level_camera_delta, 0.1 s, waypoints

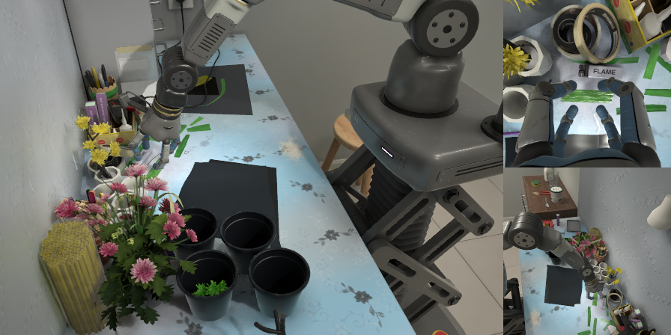R -221 584 807, -37 92 9, 80 27 54, 45, tips 0 -29 123, 29 0 123, 0 29 123, -29 0 123. Camera 628, 0 61 79, 100 0 0

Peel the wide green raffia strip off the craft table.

R491517502500501501500t500499500i500500500m500500500r500500500
